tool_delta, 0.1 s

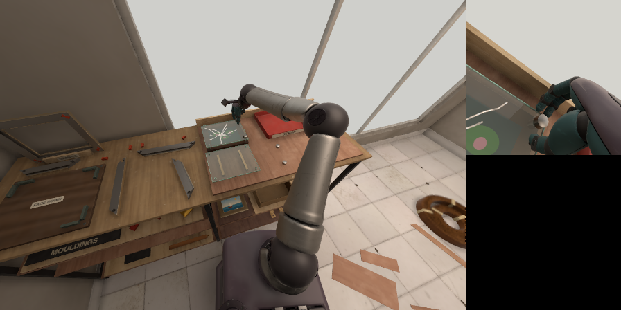R 23 545 711, 0 100 -2, -29 2 96, 32, tips 15 23 125, 24 70 125, 6 70 125, -10 40 65, -22 40 58. Base. Camera 613, 0 77 64, 100 0 0

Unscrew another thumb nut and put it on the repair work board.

R499502496498501571500t500500500i500500500m500500500r500500500l501500501 B500500500
